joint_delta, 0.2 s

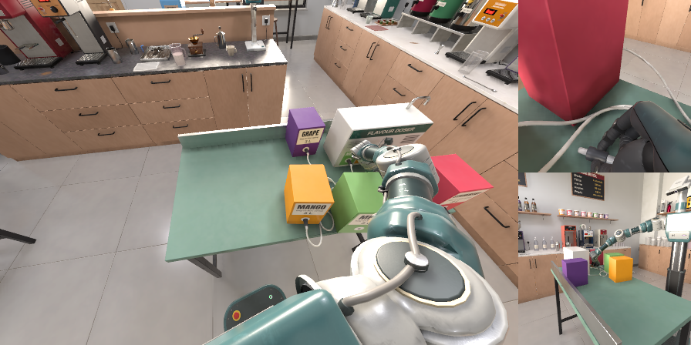R joints 58 60 -111 32 -100 73 -3, 312 -748 21, 4 -55 -83, -100 -2 -3, 4, tips 15 33 124, 16 59 125, 6 45 64, -11 43 56, -22 42 51. Torso joints 837. Base. Camera 120 -37 690, 56 -24 -80, -40 -92 0

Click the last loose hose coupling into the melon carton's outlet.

R478474508449518494482496t501506499i501495499m500500500r500500500l501500501 B500500500
